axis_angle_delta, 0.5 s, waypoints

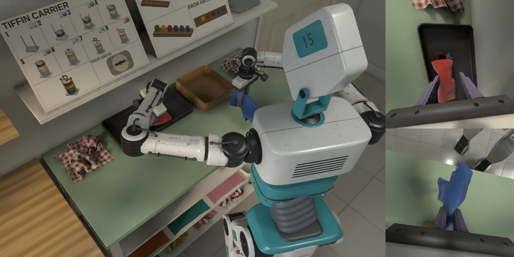R 489 45 870, 0 0 -100, -54 84 0, 16. L 509 479 853, 36 19 -91, 80 44 41, 62. Base. Camera -576 505 1942, 66 -14 -74, -21 -98 0

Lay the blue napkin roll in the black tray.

right position: 0.0 0.0 0.0; rotation: 0.61 0.79 0.11 0.2; gripper: 1.3
left position: -4.5 -1.7 4.3; rotation: 0.03 0.54 -0.84 5.3; gripper: 5.7
base: 0.0 0.0 0.0
